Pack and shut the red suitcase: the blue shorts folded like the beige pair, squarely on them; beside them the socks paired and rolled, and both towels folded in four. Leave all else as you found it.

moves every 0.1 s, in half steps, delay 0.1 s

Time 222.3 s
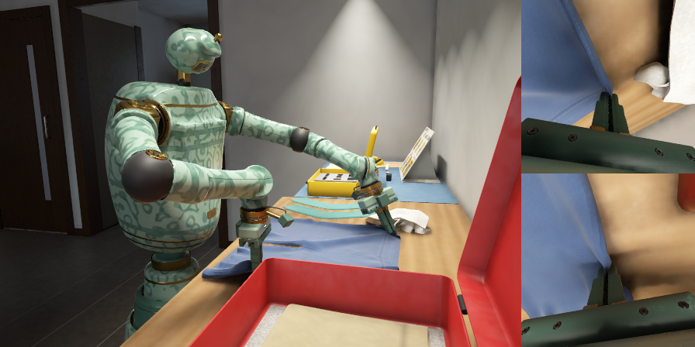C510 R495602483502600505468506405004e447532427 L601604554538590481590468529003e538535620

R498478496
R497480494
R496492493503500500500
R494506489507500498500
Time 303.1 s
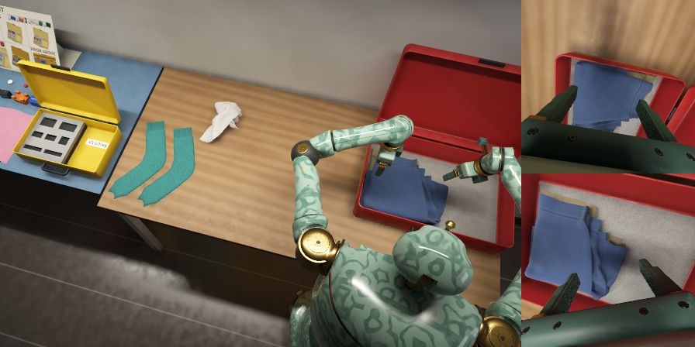C564 R677816401486597522598511515094e699767317 L605806410501600502532498595093e536772398

R513470532503532509500 L501460518500500500500
R513470532503532509506 L501460518497500500505
R516470532503532509500 L502460520
R516470532503530509505 L502462520499500501506
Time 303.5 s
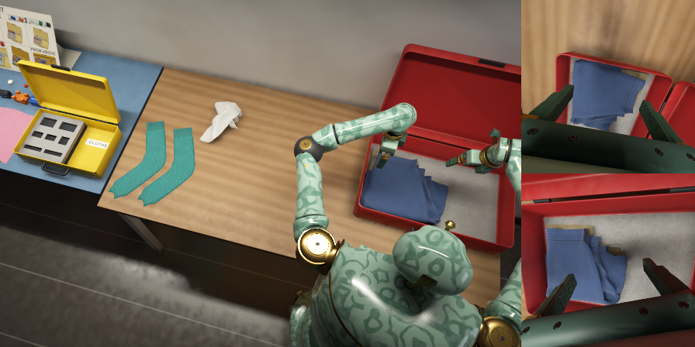C564 R680810408486595527598517491105e696765321 L605797415501600501532499595104e538766398

R515470530504532510500 L499460520
R513472529504530507500 L500462517
R508482517503518503500 L501476510
hold
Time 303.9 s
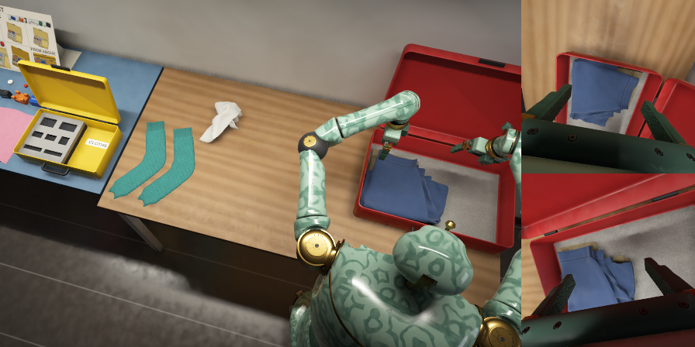C564 R683804414486594531592524470110e691763325 L605790419500600500532500595110e540759397

R500498500
hold
R500498497500498500497 L500498497500498500497
R504498493500488494507 L504500493500496500500
R509498489499476487505 L510504488501496499497
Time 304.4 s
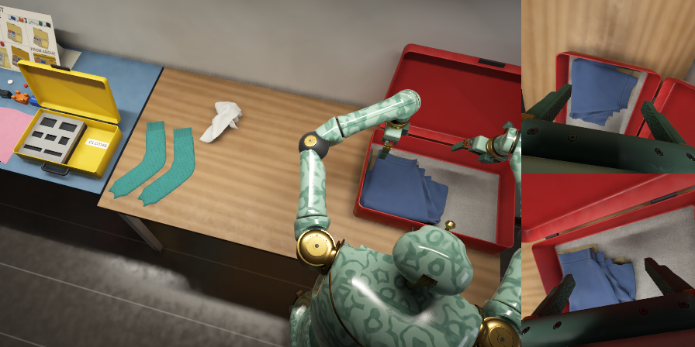C564 R683804414486594532592524470108e690762325 L605789419500600500531500595107e541759397

R513498485499470484500 L515506483501494499500
R513496485499470484506 L515504483501494499497
R513496485498470486500 L515502483501494499500
R512496486498468486496 L512504483501494499497
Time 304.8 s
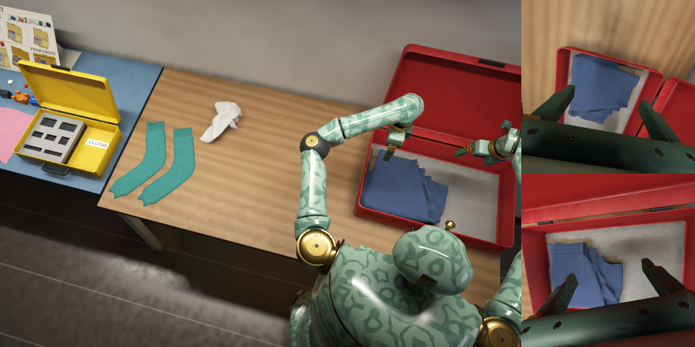C564 R686804412490595529598514489101e692761324 L608790416501600501527499596101e542759397

R512498486499468484500 L512504483501494499500
R513498485499470484497 L515504483501494499497
R513496485499470484500 L515502483501494499500
R513496485499470484497 L513504485500494497497
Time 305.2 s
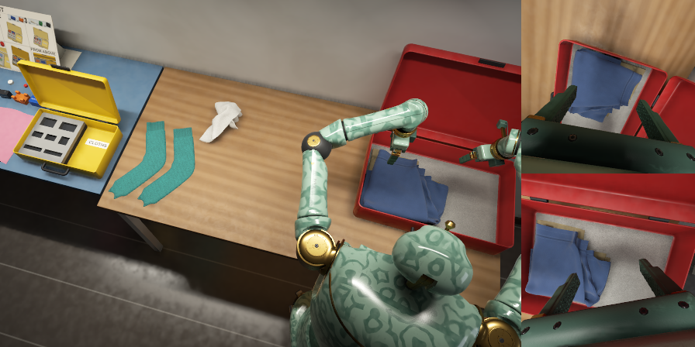C564 R689803409494596526599503512094e693759322 L611792413501600502523497597095e543759397

R512496486499470484500 L513504485500494497500
R512498486498470486497 L513504485501494499497
R515498486498470486500 L513502482501494499500
R515496486499470484497 L513504482501494499497
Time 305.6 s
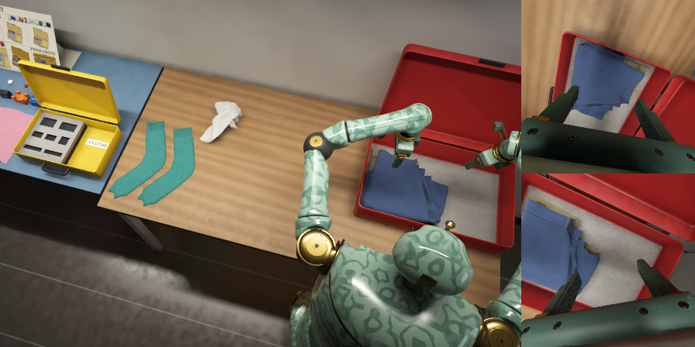C564 R691803406499597525593492535088e695757320 L614793410503600503518496598089e545759397

R512494486499470484500 L515504483501494499500
R512496486499470484497 L513504485501494499497
R513498488499470484500 L513504485501494499500
R513496488498470486497 L515504483501494499497
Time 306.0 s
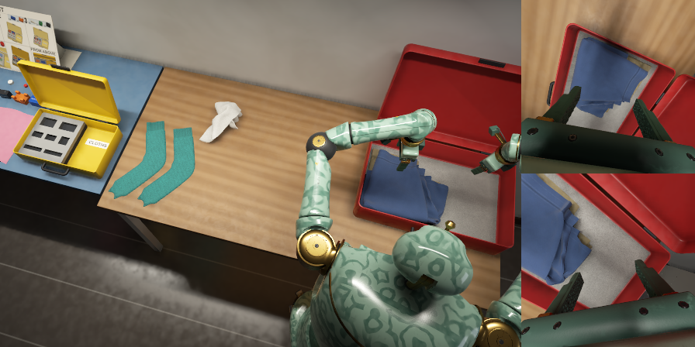C564 R694802404505597525582482555082e698755318 L617794407503600505514495599083e547759397

R512496486498470486500 L513504482501494499500
R512496486499470484497 L512504483501494499497
R512496486499470484500 L513504485501494499500
R513496488498470486497 L513504485501494499497
